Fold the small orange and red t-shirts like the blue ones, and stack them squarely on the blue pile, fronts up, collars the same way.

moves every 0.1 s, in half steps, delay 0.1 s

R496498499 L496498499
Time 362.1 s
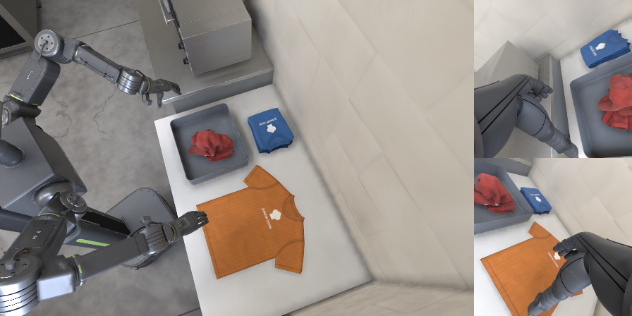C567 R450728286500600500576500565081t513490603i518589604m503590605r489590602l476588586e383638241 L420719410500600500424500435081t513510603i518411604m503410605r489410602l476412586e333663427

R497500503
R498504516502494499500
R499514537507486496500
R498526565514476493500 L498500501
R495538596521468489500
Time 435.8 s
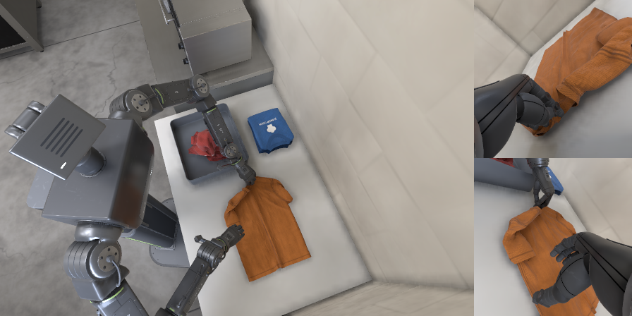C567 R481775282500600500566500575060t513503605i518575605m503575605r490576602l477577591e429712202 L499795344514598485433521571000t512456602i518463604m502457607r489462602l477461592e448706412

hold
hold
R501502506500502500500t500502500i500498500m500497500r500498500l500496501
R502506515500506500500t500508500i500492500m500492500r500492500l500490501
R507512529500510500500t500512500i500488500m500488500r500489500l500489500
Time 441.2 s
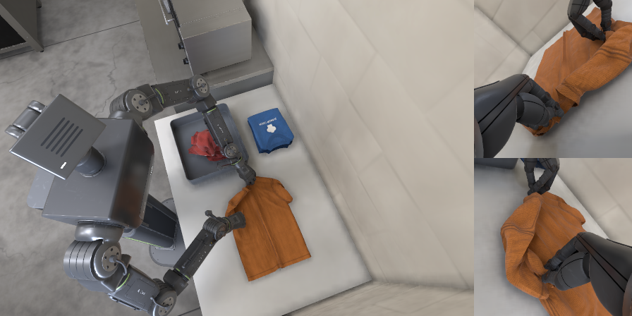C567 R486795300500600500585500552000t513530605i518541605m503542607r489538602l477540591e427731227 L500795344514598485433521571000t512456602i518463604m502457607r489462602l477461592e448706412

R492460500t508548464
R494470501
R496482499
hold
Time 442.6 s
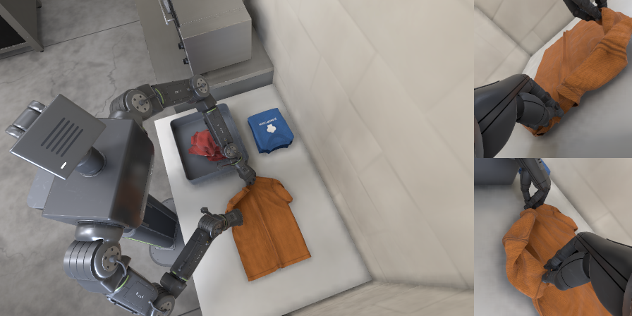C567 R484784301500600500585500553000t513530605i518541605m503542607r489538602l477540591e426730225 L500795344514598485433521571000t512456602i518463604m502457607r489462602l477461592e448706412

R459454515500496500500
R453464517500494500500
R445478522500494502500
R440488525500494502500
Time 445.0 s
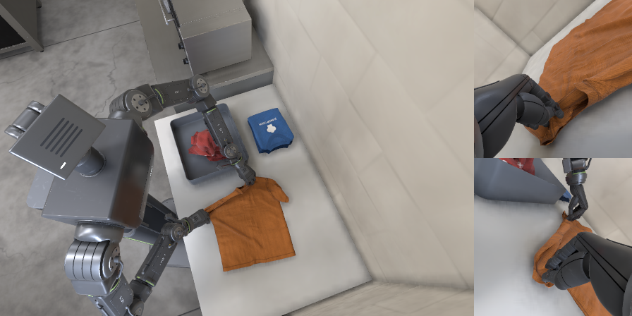C567 R448795304511599509577486563000t513531605i518543606m503542607r489538602l477540591e402729219 L499795344514598485433521572000t512454601i517465603m502456607r489462602l477461592e448706412

hold
Rt508546466i495470481 Lt509466471l500499500
Rt505537478i497480489m501491493r499506501l498506501 Lt506478483i498511493m502510493r500494501l499495501
Rt501510495i499502498m500507497r499515501l498515502 Lt502505499i500492501m501494497r499484502l498486502
Rt499487500i499517500m500521500r500521500l500523500 Lt501527504i501475503m501485499r500478501l500477500
Rt499481501i499517499m501518501 Lt501533505i501477503m501482499r500485500
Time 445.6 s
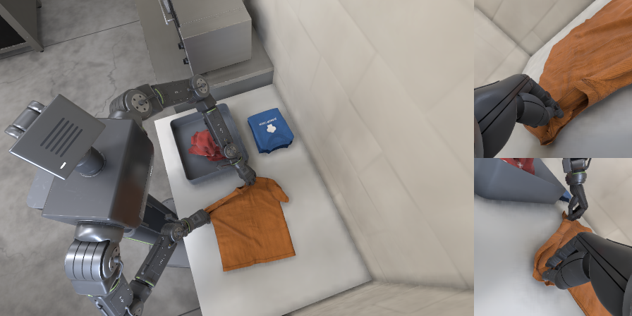C567 R448795304511599509577486563000t514534604i518546606m501543605r489544603l475546592e402729219 L499795344514598485433521572000t512453600i518464602m502454606r489455603l475455593e448706412

Rt498478501i499515498m502516500r501509499l502510499 Lt502539506m502483500r501491499l501490499
Rt499491500i500506499m502505499r501506499l501504500 Lt502519501i499488501m501493499r501495499l501496499
Rt500498500m501501499l501502500 Lt500503500m500499500
Ri500498501m500499500r500502500 Lt500496500
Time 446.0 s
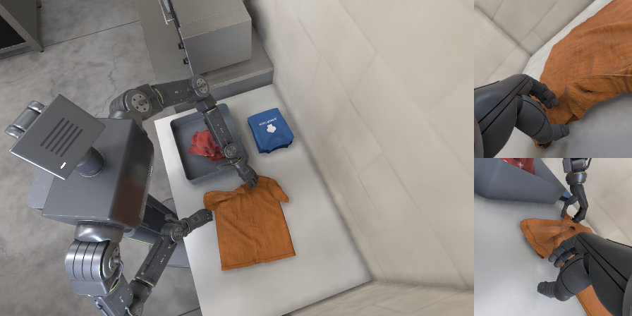C567 R448795304510599509577486563037t512515604i517564605m503564605r490561602l476564592e402729218 L500795344514598485433521572037t513488604i518441605m504436605r489439602l476437592e448706412

Lm500502500
Rt500501500i500499500 Lm500501500
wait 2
R498496500 L498496500
R498494500 L498494500
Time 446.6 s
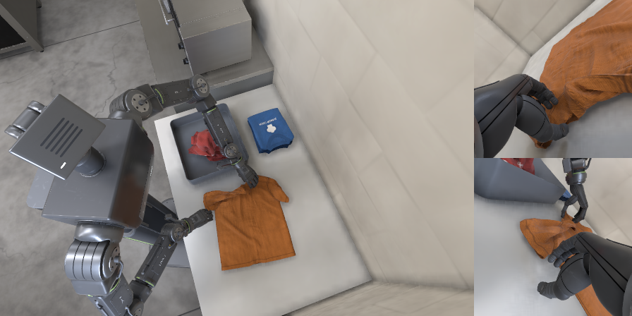C567 R448795304511599509577486563034t513516604i517562605m503563605r490563602l477565592e402729218 L500795344514598485433521572034t513484604i517438605m504437605r490437602l477436592e448706412

R498494500
hold
hold
L498498500
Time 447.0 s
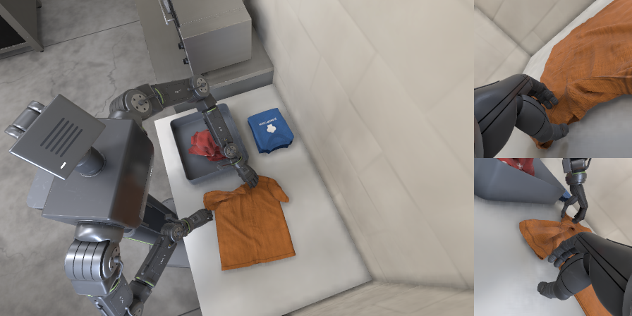C567 R448794304510599509577486563034t513516604i517562605m503563605r490563602l477565592e402729218 L499795344514598485433521572034t513484604i517438605m504437605r490437602l477436592e448706412

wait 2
R497484497500500498500 L500482500502500500500
R497464497 L500464500502502500500
R496436493501500496500 L502436500503504503500
R498416491503500495500e504480466 L503416503505506503500
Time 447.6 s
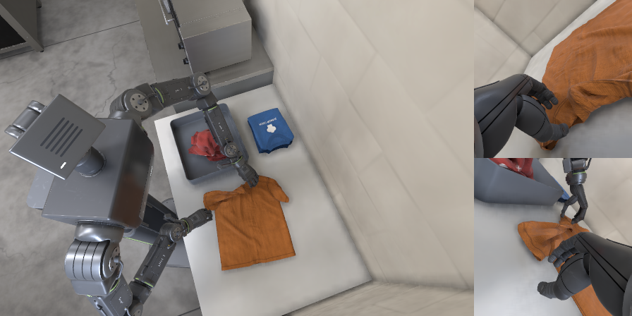C567 R448790304511599509577485563034t513516604i517562605m503563605r490563602l477565592e402728217 L500790344514598485434520572034t513484604i517438605m504437605r490437602l477436592e451701414

R502406484504502493500e506476460 L508402508508508502500
R509406480506504493500 L513398515513508499500
R517412471506506493500 L521400524515510498500e546386515
R528418462506508493500 L529406532516510496500e538388511
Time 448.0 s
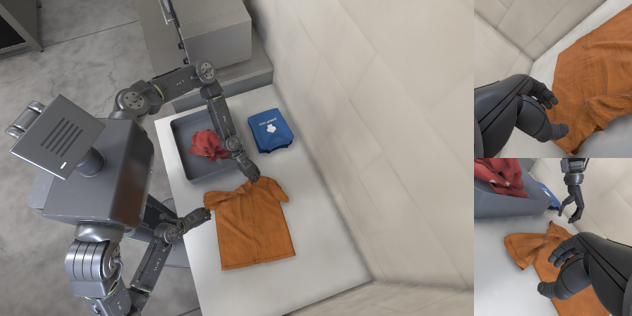C567 R449778301514598511577482561034t513516604i517562605m503563605r490563602l477565592e402725212 L501777345514598489436517575034t513484604i517438605m504437605r490437602l477436592e456690417

R537426451506508493500 L539412542516510494500
R545434443504508493500 L548420549516510494500
R550444438503506495500 L555428555516510494500
R553452435503506495500 L558434556516510494500
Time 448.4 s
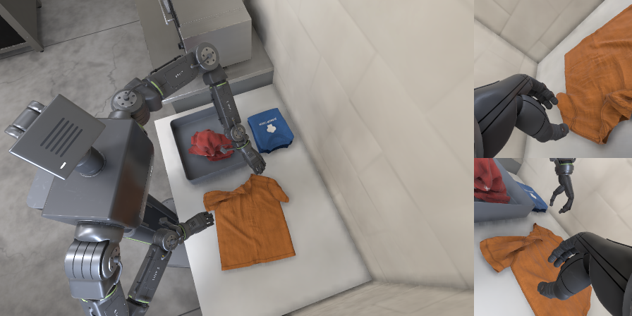C567 R456765293519597513579477557034t513516604i517562605m503563605r490563602l477565592e405718203 L509763353517599497442512580034t513484604i517438605m504437605r490437602l477436592e462670419

R550464440503506495500 L553446552514508495500
R539474450 L543460542509506496500
R524484469 L526474527
R510492484500502498500
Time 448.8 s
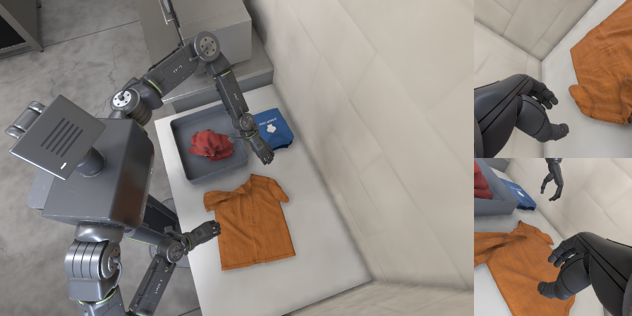C567 R463761285521597514580475555034t513516604i517562605m503563605r490563602l477565592e407712197 L516756360519598502445509583034t513484604i517438605m504437605r490437602l477436592e463662418

R503496495 L503494505502500499500
L500498502
hold
hold
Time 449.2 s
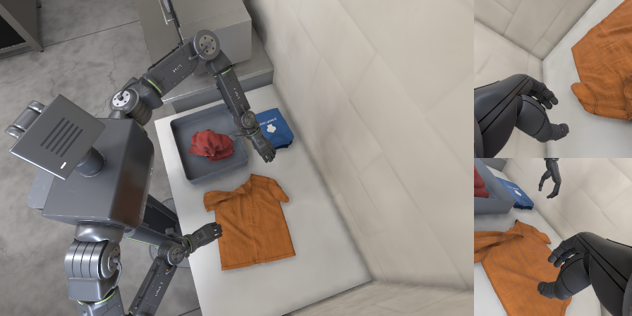C567 R464760284521597514580474554034t513516604i517562605m503563605r490563602l477565592e407711196 L517755361520598503445508583034t513484604i517438605m504437605r490437602l477436592e463660418

R500504492t500498500i500502500m500501500r500502500l500502500 L483500492500498502500t499502500i500498500m500498500r500499500l500498500
R502506484500500502500 L469500482500496502500
R507512471497500505500l500501500 L446500470499492504500m500499500r500499500
R509516463496498507500m500501500e509482488 L428502460497488503500e482522514
R510520457494498507500e516470477 L417504453497486505500e474536520
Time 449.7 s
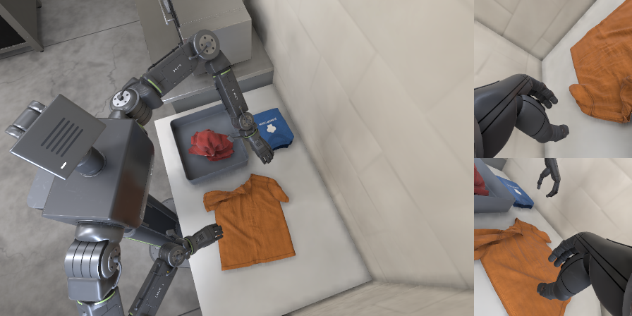C567 R464761282521597514580475555037t512515604i517564605m503564605r490564602l477566592e408709195 L514755359519598503444508582037t512485604i517436605m504436605r490436602l477434592e463660419

R511520455494498507500 L411508451497484505500e467550525
R513520454494500507500 L411510453499484506500e466562521
R513522454494500507500 L409512453499484506500e467566517
R513522456494500507500 L408514455499484506500e470566513
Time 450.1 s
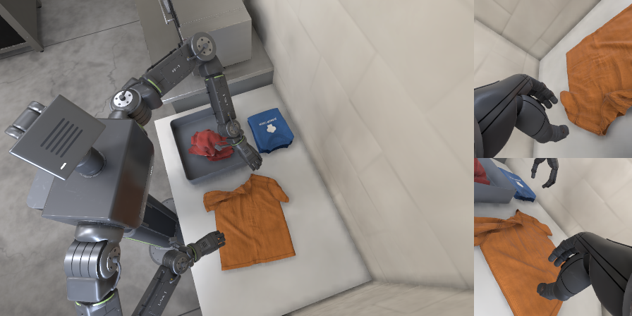C567 R466764275517598511580480556037t512514604i517564605m503564605r490564602l477566592e410705192 L501756352516599503437508577037t512486604i517436605m504436605r490436602l477434592e459666422

R511524455494498507500 L408514455497486505500
R511524455494498509500 L408516457496484507500
R511526455496498509500 L408516457496484507500
R512526458494498509500 L408520457496484507500
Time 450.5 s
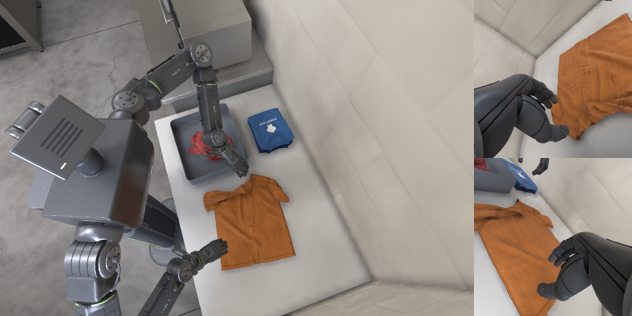C567 R468768268513599508581485557037t512514604i517564605m503564605r490564602l477566592e412701189 L487759345512599503430506572037t512486604i517436605m504436605r490436602l477434592e455676423

R510526457494498509500 L409524459496486507500
R510526459494498507500 L411528462496486507500e507558473
R510526461494498507500 L410534464496486507500
R509526463494498507500 L412538464498486508500
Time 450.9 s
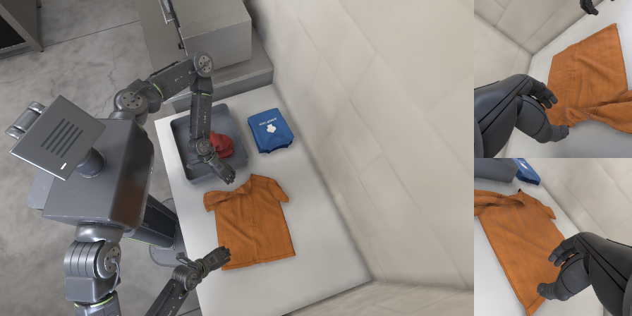C567 R470772262508600506581491558037t512514604i517564605m503564605r490564602l477566592e413698188 L473762338508600502424504565037t512486604i517436605m504436605r490436602l477434592e455685420

R509526463494498509500 L413542466498486508500
R509528465494498509500 L415546469498486508500
R509526465494498507500 L416548471496486507500e468578470
R507522471494498507500 L428542476496488507500e465568475
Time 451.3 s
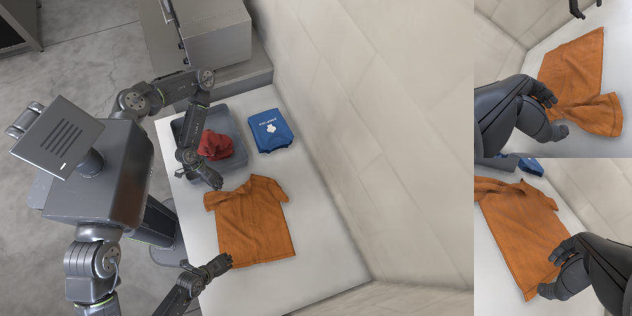C567 R472777256503600503580496559037t512514604i517564605m503564605r490564602l477566592e415696187 L459769333504600502420502559037t512486604i517436605m504436605r490436602l477434592e455696415

R504518476 L441534481497490505500
R503510486497498503500 L464522489
R499506494
L492504498
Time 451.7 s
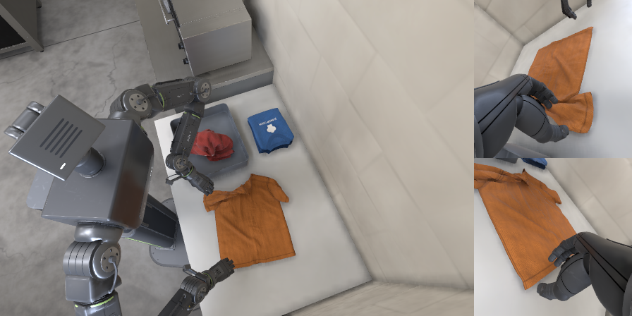C567 R473780251500600500580500560037t512514604i517564605m503564605r490564602l477566592e417695187 L449775329500600500416500554037t512486604i517436605m504436605r490436602l477434592e450706411

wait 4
L498500501
R499498504
hold
hold
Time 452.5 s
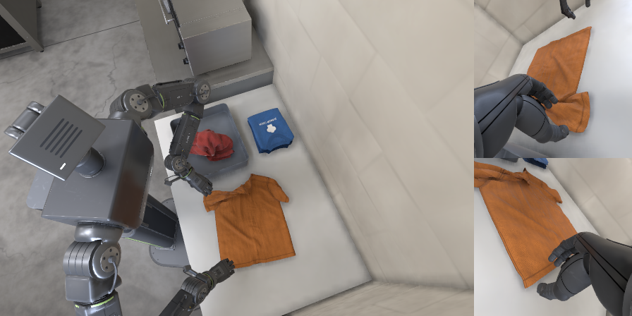C567 R473780251500600500580500561037t512514604i517564605m503564605r490564602l477566592e417695187 L449775329500600500416500554037t512486604i517436605m504436605r490436602l477434592e450706411

R498500501
hold
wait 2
Re493506502
Re476518506
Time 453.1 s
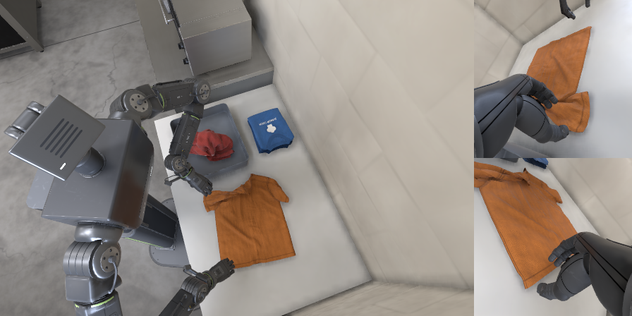C567 R473780252500600500580500561037t512514604i517564605m503564605r490564602l477566592e417696187 L449775329500600500416500554037t512486604i517436605m504436605r490436602l477434592e449706411

R500498502e458530512
Re446542520
Re436546526
Re430552532
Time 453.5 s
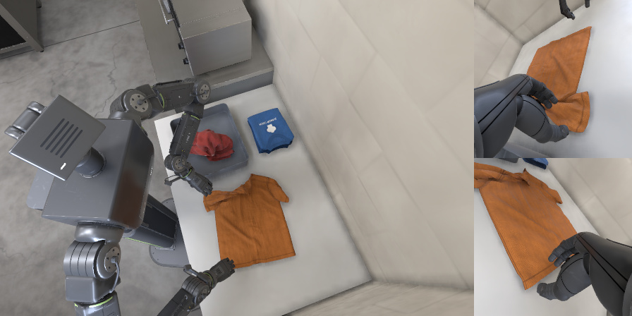C567 R473780252500600500579500561037t512514604i517564605m503564605r490564602l477566592e413699188 L449775329500600500416500554037t512486604i517436605m504436605r490436602l477434592e449706411

Re426558542
Re423564553
Re420570567
Re418574583
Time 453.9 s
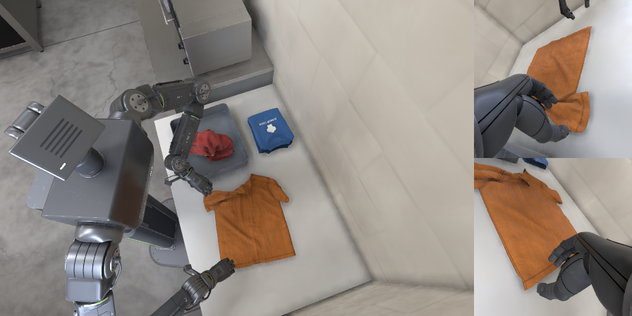C567 R473780252500600501579500561037t512514604i517564605m503564605r490564602l477566592e402708194 L449775329500600500416500554037t512486604i517436605m504436605r490436602l477434592e449706411

Re419578602
Re432568603
hold
R496500499
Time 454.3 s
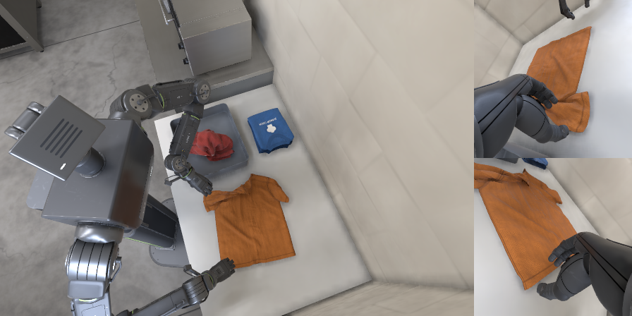C567 R473780252500600501579500561037t512514604i517564605m503564605r490564602l477566592e390719207 L449775329500600500416500554037t512486604i517436605m504436605r490436602l477434592e450706411

hold
hold
hold
R500498500
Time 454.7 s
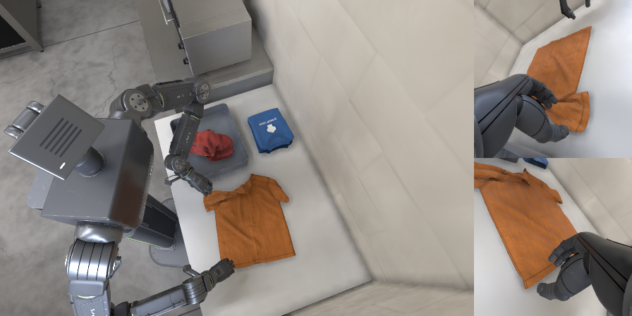C567 R472780252500600500579500561037t512514604i517564605m503564605r490564602l477566592e387722212 L449775329500600500416500554037t512486604i517436605m504436605r490436602l477434592e449706411

L498500501
R500504500 L498506501
R500510502500498500500 L500514502
R500520502500496500500 L500524502
R500528502498494500500 L500534502500498500500
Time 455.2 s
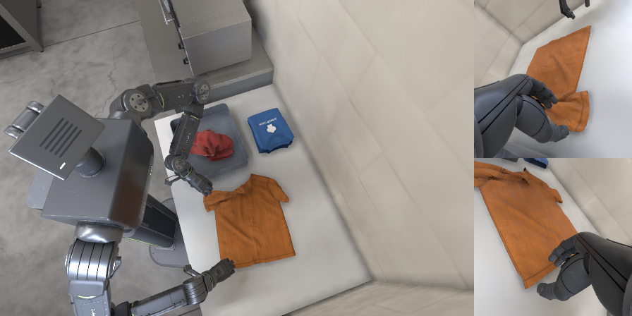C567 R473781252500600500579500561037t512514604i517564605m503564605r490564602l477566592e388722212 L449777329500600500416500554037t512486604i517436605m504436605r490436602l477434592e449707410

R501534502498494500500e508510508 L498542501
R501536502500494500500e510510509 L498546501500498500500
R503536505500492500500 L498548501500498500500
R501538504500492500500 L500548502
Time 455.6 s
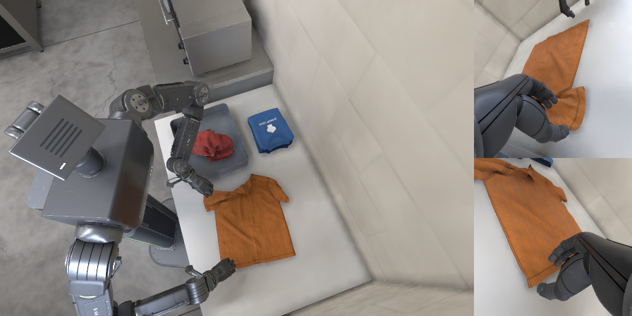C567 R473786252500600500577500564037t512514604i517564605m503564605r490564602l477566592e389723213 L449783330500600500415500553037t512486604i517436605m504436605r490436602l477434592e448709409

R501538504500492500500 L498548500500498500500e498518483
R501538502500494498500 L500548500e498518481
R501538502500492498500 L498548501500498500500e498518481
R501538502 L498548501
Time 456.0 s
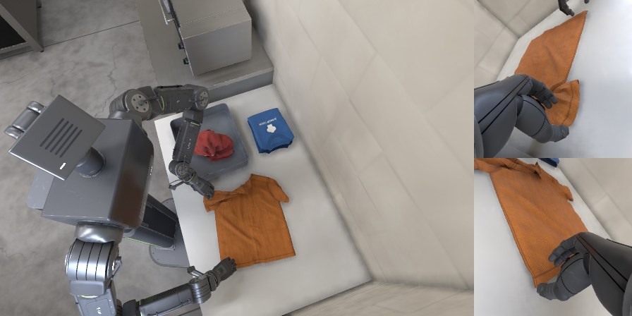C567 R474792253500600500574500567037t512514604i517564605m503564605r490564602l477566592e391724214 L449791330500600500415500552037t512486604i517436605m504436605r490436602l477434592e448712407

R501532504500494500500 L500542502500498500500
R501526504500494500500 L500534502
R500518502 L500522502
hold
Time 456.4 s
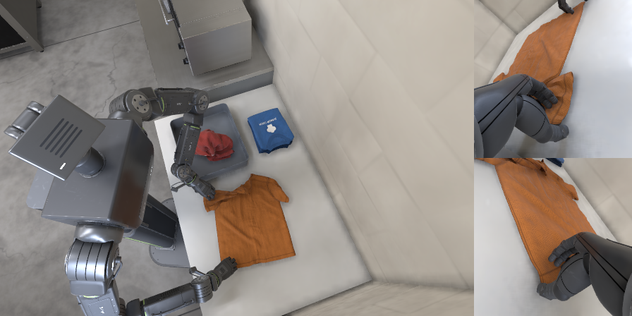C567 R474798253500600500572500569037t512514604i517564605m503564605r490564602l477566592e394725214 L449797330500600500414500552037t512486604i517436605m504436605r490436602l477434592e447714405

hold
hold
Rt500502500i500499500m500499500r500498500l500499500 Lt500498500i500501500m500501500r500502500l500502500
Rt500505500i500496500m500496500r500495500l500496500 Lt500495500i500504500m500504500r500505500l500505500
hold
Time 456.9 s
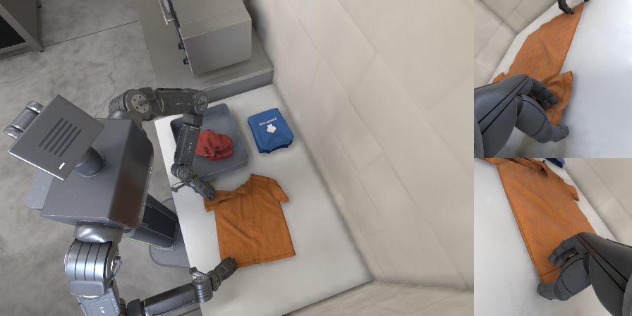C567 R474798253501600500572499570036t512515604i517564605m503563605r490564602l477566592e395725214 L449798330501600500414501552037t512485604i517436605m504436605r490436602l477434592e447715404

R498502500t500505500i500496501m500496501r500495500l500496500 Lt500496500i500504500m500504500r500505500l500505500
Rt500504500i500496501m500496501r500495500l500495500 Lt500496500i500504500m500504500r500505500l500505500
Rt500504500i500496500m500496500r500495500 Li500504500r500505500l500505500
Rt500504500i500494500m500495500r500495500l500495500 Lt500496500i500504500m500504500r500505500l500505500
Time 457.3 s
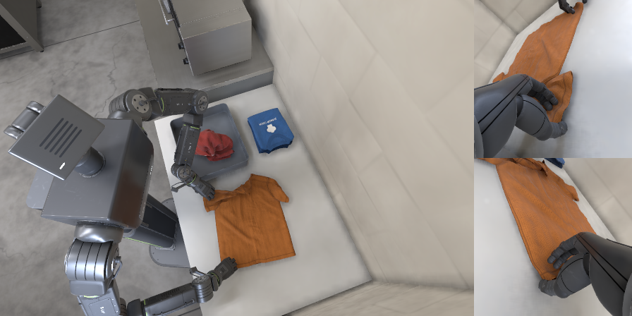C567 R474798253501600501572499570027t513520604i517560606m503559605r490558602l477561592e395725214 L449798330501600500414501552027t513480604i517439605m504441604r490443602l477441592e447715404

Rt500504500i500494500m500495500r500495500l500495500 Lt500496500m500503501r500505500l500505500
Rt500504500i500495500m500495500r500495500l500495500 Lt500496500i501504500m500503501r500505500l500505500
Rt500504500i500494500m500495500r500495500l500494500 Lt500496500m500504500r500505500l500505500
Rt500504500i500494500m500495500r500495500l500495500 Lt500496500i500503500m500504500r500505500l500505500
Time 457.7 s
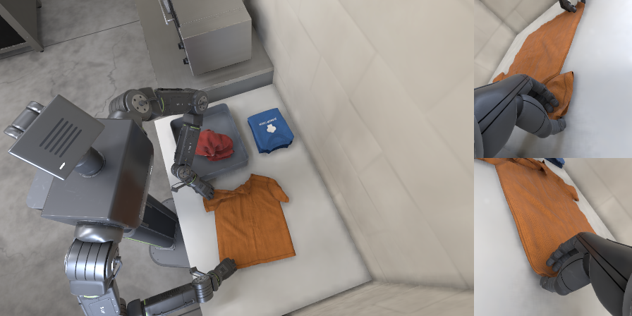C567 R474798253501600501572499570015t513525605i517553606m504553605r490551602l477554592e395725214 L449798330500600500414501552018t513475604i518444605m504446605r490450602l477448592e447715404

Rt500505500i500494500m500495500r500495500l500494500 Lt500496500i500503500m500504500r500505500l500505500
Rt500505500i500494500m500495500r500495500l500494500 Lt500496500i500503501m500504501r500505500l500506500
Rt500505500i500494500m500495500r500495500l500494500 Lt500496500m500504501r500505500l500506500
Rt500505500i500493499m500495500r500494500l500494500 Lt500496500i500503500m500504500r500505500l501506500
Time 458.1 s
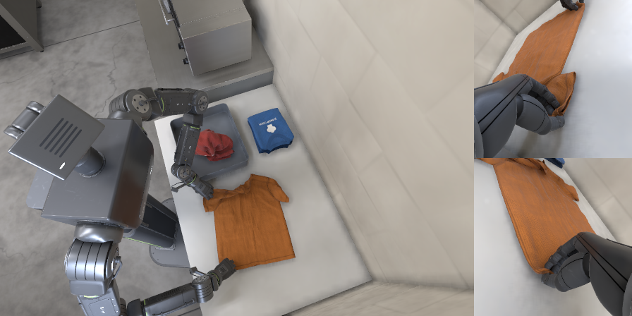C567 R474798253501600500572499570005t513530605i517547606m504547605r489545602l476547592e395725214 L449798330500600500414500552010t513471604i518447605m504450605r490455602l476454592e447715404

Rt500506500i500493498m500495500r500494500l501494500 Lt500496500i500505500m500505500r500505500
Rt500508500i500493498m500494500 Lt500496500m500505500
Rt500505498i500497499m500498499 Lt500495500i500504500
Rt502522491i499488495m500494497 Lt500494500i500505500m500505500l500501500
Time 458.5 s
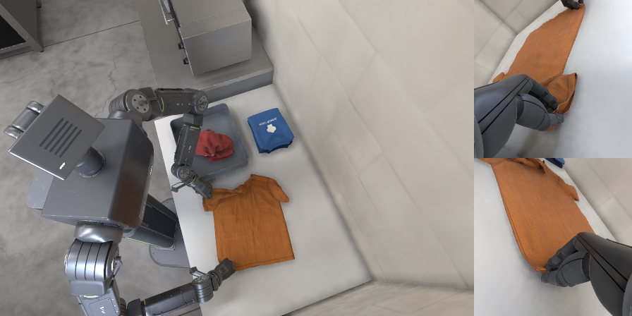C567 R474798253501600500572499570000t513530606i518544606m503543606r489539603l477540592e395725214 L449798330500600500414500552001t513468605i518452605m504455605r490461603l477459592e447715404

Rt505542478i497477488m501487493 Lt500493499i500505500m499500500
Rt509555461i495470481m502483491 Lt500496499i500506500
Ri495471481 Lt500491497m500502499
Lt503471487i499514493m501508496
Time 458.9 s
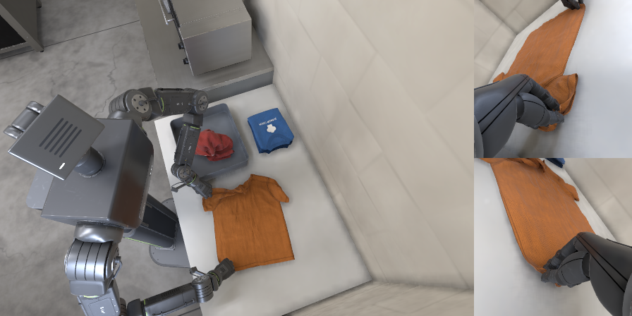C567 R474798253501600500572499570000t513532606i518543606m503543606r489538603l477539592e395725214 L449797330500600500414500552000t513467606i518455606m503456605r490461602l477460592e447714404

Lt507455472i498523487m501513493
Lt509450461i497528482m501515491
Rm502483490 Lt509452462i496528483
Lm500516491
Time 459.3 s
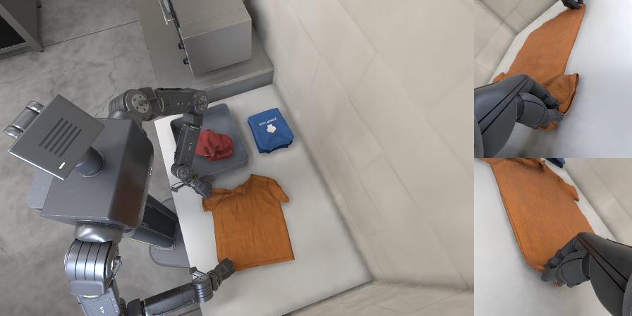C567 R474798253501600500572499570000t513532606i518543606m503543606r489538603l477539592e395725214 L449797330500600500414500552000t512464605i518455606m504456605r490461602l477460592e447714404

hold
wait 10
R498494500 L500496502
R498482500 L498484501
R498472500 L500472500
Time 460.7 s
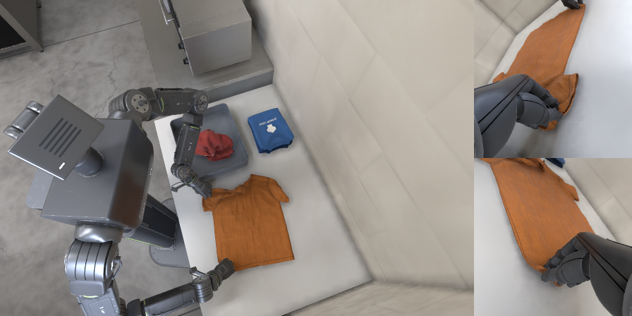C567 R474797253500600500572500570000t513532606i518543606m503543606r489538603l477539592e394725214 L449797330500600500414500552000t512463605i518454606m503456605r490461602l477460592e447714405

R498464500 L498464500
R498462501 L498462500e508486510
R496464501 L498464501e508486508
R498474501 L498474501
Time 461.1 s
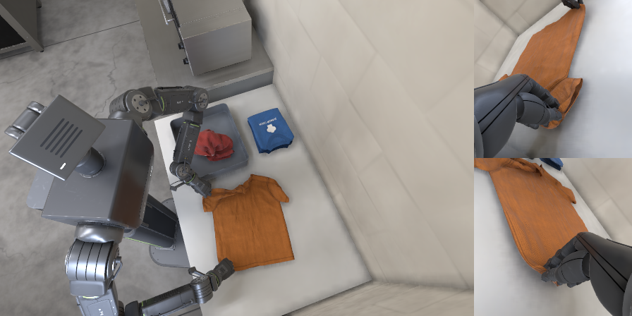C567 R474792253500600500572500570000t513532606i518543606m503543606r489538603l477539592e394724213 L449792330500600500414500552000t512463605i518454606m503456605r490461602l477460592e447713406

R498484500
hold
L498498500
hold
